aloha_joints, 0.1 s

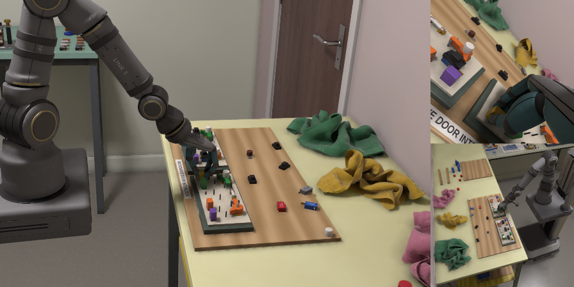R joints -42 8 -40 139 17 -4 -6, 438 12 46, 4 0 -100, 99 -12 4, 6, tips 13 29 104, 17 47 105, 4 48 105. Torso joints 507. Base. Camera 169 -1134 676, 23 88 -43, 97 -23 4
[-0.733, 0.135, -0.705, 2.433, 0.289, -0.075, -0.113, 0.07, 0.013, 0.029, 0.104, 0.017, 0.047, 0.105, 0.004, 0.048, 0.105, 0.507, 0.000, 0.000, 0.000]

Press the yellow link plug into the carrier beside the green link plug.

[-0.756, 0.144, -0.722, 2.436, 0.303, -0.071, -0.120, 0.00, 0.017, 0.061, 0.087, 0.016, 0.023, 0.092, 0.004, 0.036, 0.099, 0.506, 0.000, 0.000, 0.000]
